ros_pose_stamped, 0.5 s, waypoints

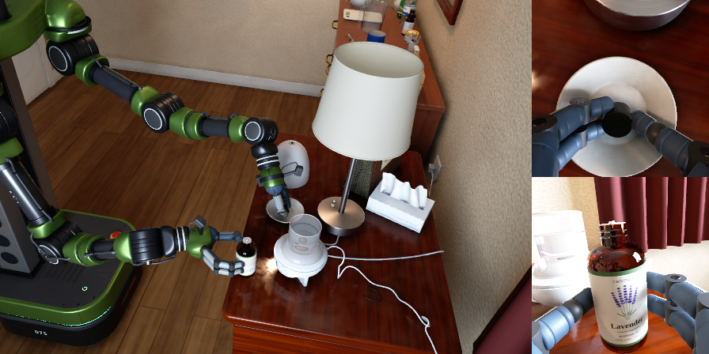R 759 -331 808, 97 -25 -1, -25 -97 -1, 40, tips 0 -29 145, 12 28 146, -12 28 146. L 831 -97 769, 35 5 -93, 17 -98 2, 16, tips 0 16 143, 12 -15 145, -12 -18 146. Camera 865 -999 1596, -8 78 -62, 98 16 7
right_pose: {position: {x: 0.7594, y: -0.3313, z: 0.8084}, orientation: {x: 0.705, y: -0.093, z: 0.698, w: 0.087}}
right_gripper: {position: 0.0398}
right_thumb: {thumb_x: 0.0000, thumb_y: -0.0292, thumb_z: 0.1448}
right_index: {index_x: 0.0115, index_y: 0.0277, index_z: 0.1461}
right_middle: {middle_x: -0.0115, middle_y: 0.0278, middle_z: 0.1456}
left_pose: {position: {x: 0.8310, y: -0.0967, z: 0.7688}, orientation: {x: -0.979, y: -0.086, z: -0.182, w: 0.008}}
left_gripper: {position: 0.0156}
left_thumb: {thumb_x: 0.0000, thumb_y: 0.0165, thumb_z: 0.1430}
left_index: {index_x: 0.0115, index_y: -0.0147, index_z: 0.1451}
left_middle: {middle_x: -0.0115, middle_y: -0.0178, middle_z: 0.1456}

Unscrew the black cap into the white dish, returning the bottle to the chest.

right_pose: {position: {x: 0.7594, y: -0.3313, z: 0.8087}, orientation: {x: 0.704, y: -0.093, z: 0.698, w: 0.087}}
right_gripper: {position: 0.0251}
right_thumb: {thumb_x: 0.0000, thumb_y: 0.0023, thumb_z: 0.1333}
right_index: {index_x: 0.0115, index_y: 0.0030, index_z: 0.1379}
right_middle: {middle_x: -0.0115, middle_y: 0.0028, middle_z: 0.1367}
left_pose: {position: {x: 0.8317, y: -0.0956, z: 0.7711}, orientation: {x: -0.979, y: -0.086, z: -0.182, w: 0.008}}
left_gripper: {position: 0.0235}
left_thumb: {thumb_x: 0.0000, thumb_y: 0.0213, thumb_z: 0.1436}
left_index: {index_x: 0.0115, index_y: -0.0195, index_z: 0.1453}
left_middle: {middle_x: -0.0115, middle_y: -0.0223, middle_z: 0.1456}
